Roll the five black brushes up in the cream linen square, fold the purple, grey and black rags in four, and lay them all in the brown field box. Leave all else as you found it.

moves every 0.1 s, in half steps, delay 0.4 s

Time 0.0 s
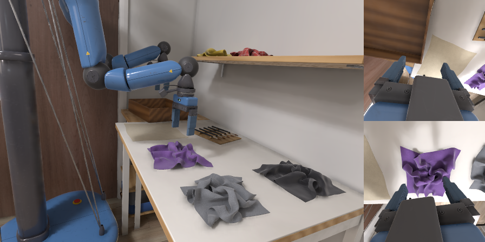C515 R507561441500600500555500416094e428516441 L475540554500600500555500416094e400505540

hold
R502498501500498500500 L500498500500502500500
R502496504501496498500 L498498499500504500500
R504494508501492498500 L498498499501508498500
R504492512500486497500 L498496499502514497500
R507488517501482496500 L497494498504518498500
R511484520502478494500 L494496498504522498500
R513482524503476492500 L494494498505526496500
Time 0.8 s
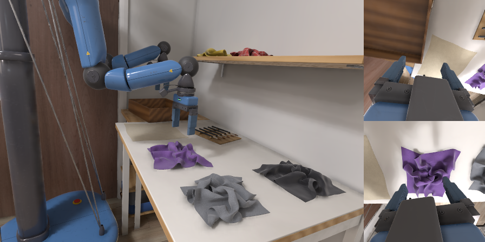C515 R507561442501600500557500418094e428516441 L474539554500600500553500415094e400505540

R513482526503472492500 L495492497505530496500
R514480529503470492500 L496492495505532496500
R515478530503468492500 L495492497505532496500
R516480533503466492500 L495492497505534496500
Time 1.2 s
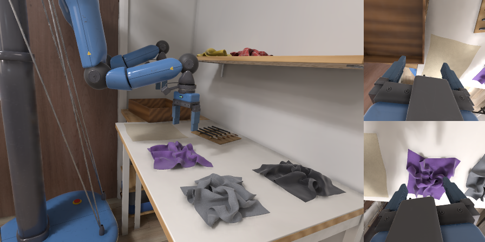C515 R509558446504600501568498427094e428516441 L474538554503600503540501408094e398506539

R516480533501466491500 L495492497506534495500
R516480533501466491500 L495490497505534493500
R517480534503468492500 L493492495505534496500
R516482533503468492500 L495492497505532496500
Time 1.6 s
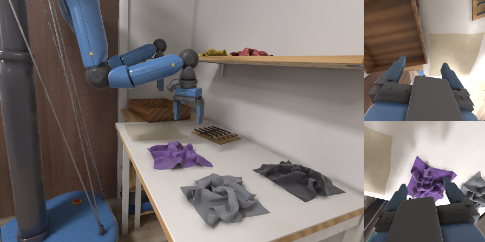C515 R512553452509599505583495445094e430516442 L473537553507600506516504401094e396507538

R514486532503470492500 L496492495505530496500
R515488530503472492500 L495492497505530496500
R515490528500474493500 L495494497504528498500
R514492529499474492500 L495494497506526499500
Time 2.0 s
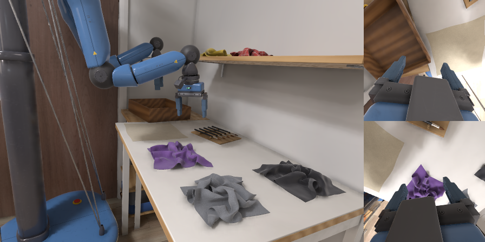C515 R515550459513599509593491465094e432516443 L472535552511599507493508401094e393509537

R514494532499474492500 L495492497507526500500
R516494533496474492500 L495492497507528500500
R517492534496472492500 L495494497507528500500
R519492535497470490500 L493494495507528500500
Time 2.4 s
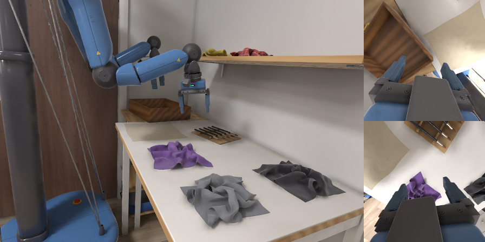C515 R519547465516598513598486486094e434515445 L471534551516598507471512405094e390510536

R518494537497470490500 L493492495507530500500
R518494537497472490500 L495492497507530500500
R518492537497472490500 L495492497507528500500
R519494535499472492500 L495492497507528500500
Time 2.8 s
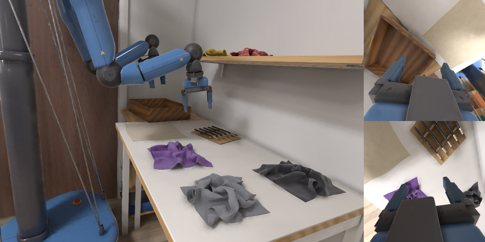C515 R523545474520597515597479510094e437514447 L470532550518598510449518416094e389511536

R519494535499472492500 L495492497506528499500
R516494533497474493500 L495494497504526501500
R514494532497476493500 L495494497506524502500
R515496530499478492500 L495494497507522500500
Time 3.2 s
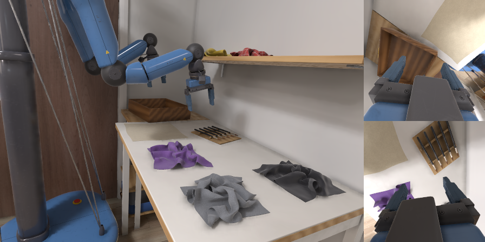C515 R527544482523596517591473532094e440513449 L468530550520597511432522430094e387511535

R514498525497480493500 L495494497506520499500
R511496520499484494500 L497496498503516500500
R509496519499488494500 L498496499503514500500
R505498513498490496500 L498496499502510501500
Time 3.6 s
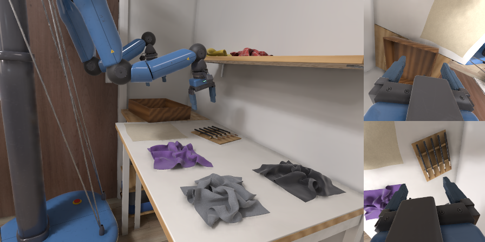C515 R531543490525595520581469549094e444512452 L467529549522597511419524446094e386512535

R503498510498494499500 L498496499502506501500
R502498504500496500500
L500500500500502500500
hold
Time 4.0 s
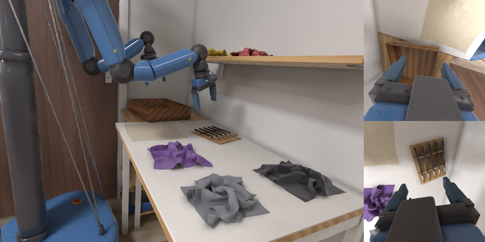C515 R533543494526594522573466559094e446511453 L467528549523597511413526457094e385512534

hold
hold
R500504500 L498504499
R500516500e500518500 L498516499e498518499
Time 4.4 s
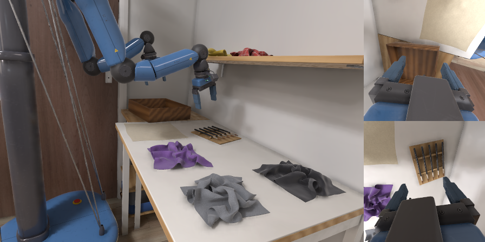C515 R533543495526594522572466561094e447510454 L467528548523597511412526459094e385512534

R500532500e500536500 L500532500e500536500
R500544500e498544499 L500544500e500544500
R502552501e496544499 L502552501e496544499
R500550500e496542499 L500550500e496544499
R498540499e498542499 L498540499e498542499
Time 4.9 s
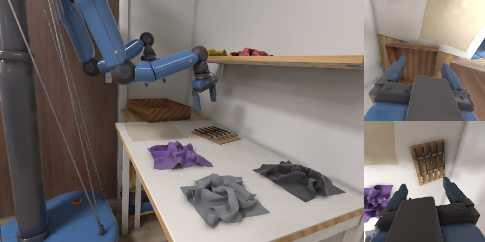C515 R533545495526594522572466561094e447512454 L466531548523597511412526459094e385514534

R498538499e498542499 L498538499e500542500
R500540500e500542500 L500540500e500542500
R500540500e500542500 L500540500e500542500
R500532500e502540501 L500532500e504540501
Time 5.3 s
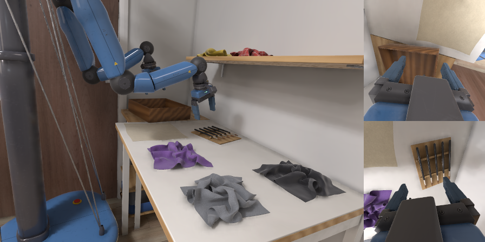C515 R534556495526594522572466561094e447521454 L467541548523597511412526459094e384523534

R500516500e502528501 L500516500e504528501
hold
hold
hold
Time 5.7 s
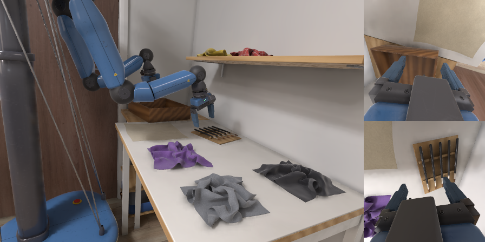C515 R533565495526594522572466561094e447530454 L467550548523597511412526459094e384533534

hold
R500502500500500500460
R502504501499500502460
R505508503497500505460
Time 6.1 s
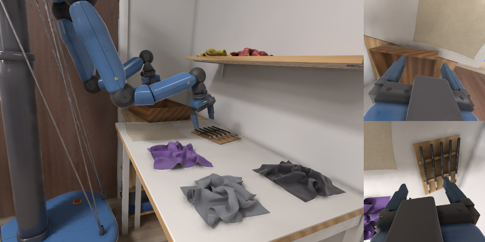C515 R533566495526594522572466561094e447534454 L467551548523597511412526459094e385536534

R507512507491500509500
R510518510488500514500
R512520511487500515460
R512522511487500515460
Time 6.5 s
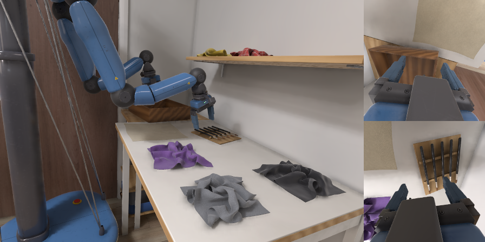C515 R534567495525594521572467561094e447534454 L467551548523597511412526459094e385536534

R512524511488500514473
R511524508488500514500
R508520506490500510500
R505518506495500507500
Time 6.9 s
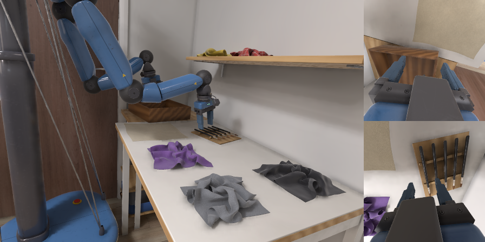C515 R536570497517598514574478563054e454530458 L467551548523597511412526459094e385536534

R502518504
R502516501
R502514501
R502514501
